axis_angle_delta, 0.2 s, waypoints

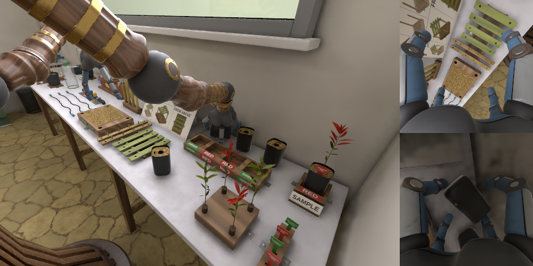R 886 -151 56, 39 26 -88, 60 -80 3, 119, tips 0 -69 179, 69 0 179, 0 69 179, -70 0 179. L 519 203 288, 32 -3 -95, -31 -95 -8, 195, tips 0 110 179, 110 0 179, 0 -110 179, -110 0 179. Base. Camera 157 -636 561, 64 56 -53, 67 -74 2

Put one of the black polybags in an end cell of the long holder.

right position: 0.0 0.0 0.0; gripper: 10.2; thumb: 0.0 1.0 0.0; index: -1.0 0.0 0.0; middle: 0.0 -1.0 0.0; ring: 1.0 0.0 0.0
left position: 0.1 0.1 0.0
base: 0.0 0.0 0.0
